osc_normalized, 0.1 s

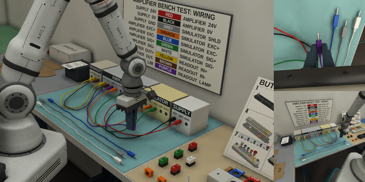R 329 -268 86, -1 0 -100, -95 30 0, 11. Base. Camera -719 -658 700, 86 31 -40, 35 -94 4

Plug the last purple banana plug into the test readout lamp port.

[0.098, 0.104, 0.008, 0.009, 0.008, 0.081, 1.00, 0.000, 0.000, 0.000]
